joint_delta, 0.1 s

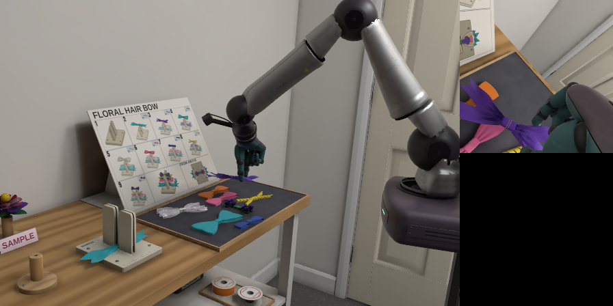R joints -5 37 -7 96 140 -57 -62, 538 -115 87, -1 0 -100, -5 -100 0, 18, tips 15 24 124, 15 69 126, 7 44 67, -10 41 60, -22 41 54. Torso joints 637. Base. Camera 246 1155 489, 25 -94 -25, -96 -27 5

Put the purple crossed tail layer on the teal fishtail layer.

R462490531493467511471485t500506499i501495499m500500500r500500499l500500500 B500500500
